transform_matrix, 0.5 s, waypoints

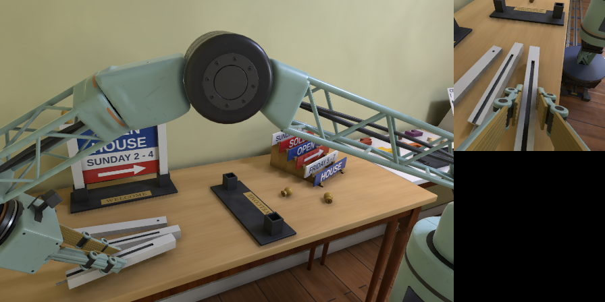R 799 -351 56, -68 -18 -71, -16 98 -10, 27. Base. Camera 809 239 566, -41 -82 -40, -90 43 4
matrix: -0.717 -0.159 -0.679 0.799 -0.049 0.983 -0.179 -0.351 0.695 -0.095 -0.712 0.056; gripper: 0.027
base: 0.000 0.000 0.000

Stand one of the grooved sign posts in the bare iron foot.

matrix: -0.787 0.087 -0.611 0.744 0.387 0.840 -0.380 -0.382 0.480 -0.535 -0.695 0.136; gripper: 0.001
